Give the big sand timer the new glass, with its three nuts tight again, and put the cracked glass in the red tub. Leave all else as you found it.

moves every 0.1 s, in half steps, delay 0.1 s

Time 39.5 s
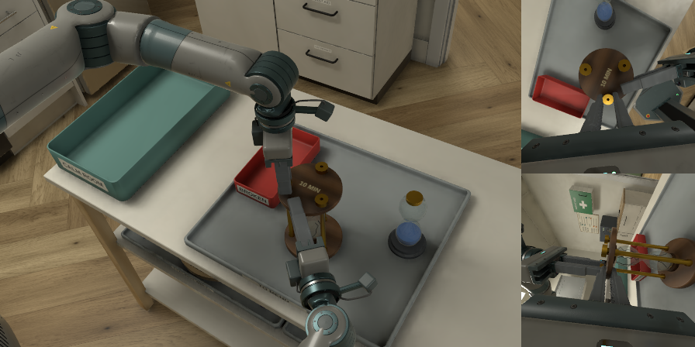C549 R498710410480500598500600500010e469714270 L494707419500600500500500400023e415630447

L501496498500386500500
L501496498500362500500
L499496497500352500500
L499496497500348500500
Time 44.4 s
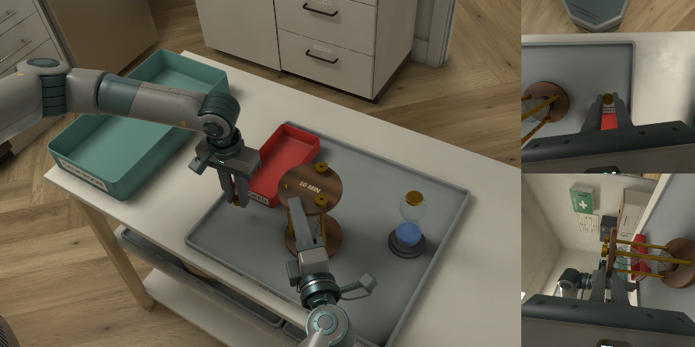C549 R498710410480500598500600500010e469714270 L465744437499600500411499546023e382657446

L499550497501516498500
L499534497
L499518497
hold
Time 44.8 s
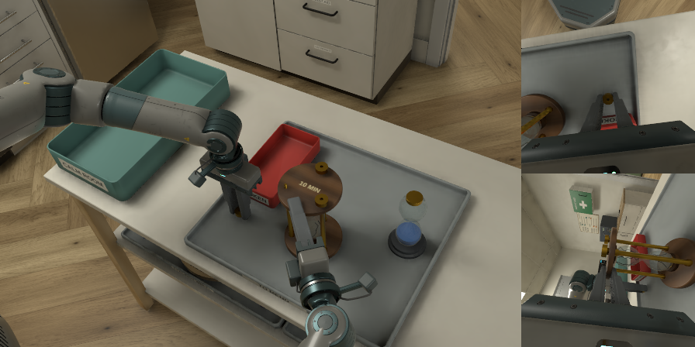C549 R498710410480500598500600500010e469714270 L465753437500600500416500555023e383662444

hold
hold
L501498498500500500512
hold
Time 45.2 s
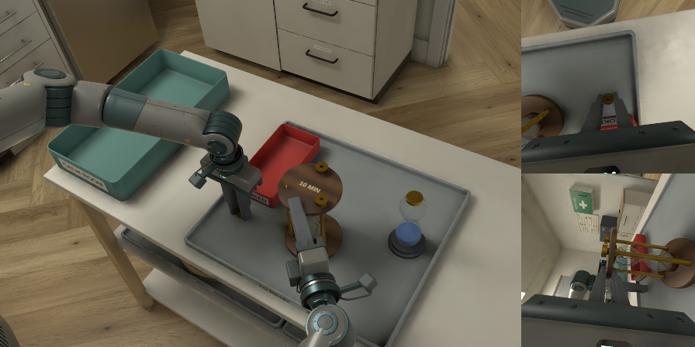C549 R498710410480500598500600500010e469714270 L465754437500600500416500555024e383662444

hold
hold
L499494497
L499484497
L499470497500504500500
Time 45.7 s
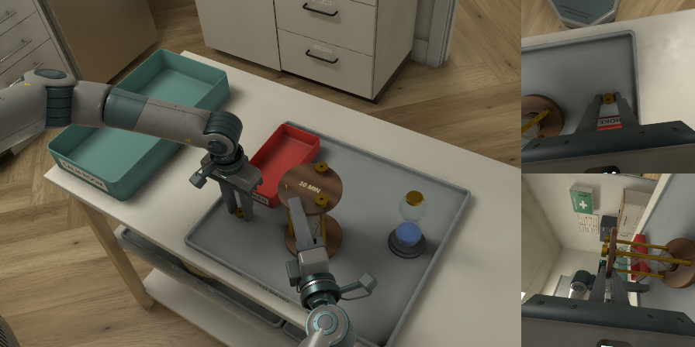C549 R498710410480500598500600500010e469714270 L465754437500600500416500555035e384662444

L499452497500524500500
L499434497500550500500
L499416497500582500500
L499400497500610500500e500436528
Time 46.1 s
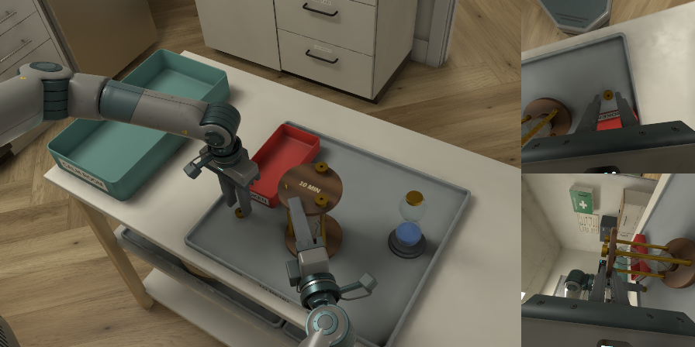C549 R498710410480500598500600500010e469714270 L465746437500600500426500567035e383659446

L501386498500630500500e502430529
L499380497500642500500e502424529
L500378496500646500500
L500378496500650500500
